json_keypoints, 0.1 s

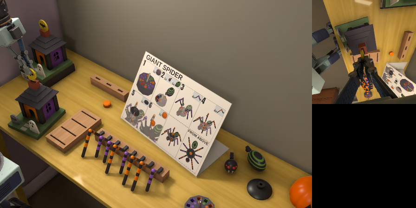R 399 148 243, 4 -33 -94, 100 9 1, 4. Base. Camera -306 -869 1131, 61 40 -68, 55 -84 0
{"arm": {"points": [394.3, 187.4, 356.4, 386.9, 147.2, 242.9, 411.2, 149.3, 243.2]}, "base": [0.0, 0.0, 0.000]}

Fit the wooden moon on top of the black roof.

{"arm": {"points": [395.9, 186.6, 354.3, 390.2, 146.4, 240.9, 410.2, 148.2, 241.1]}, "base": [0.0, -0.1, 0.000]}
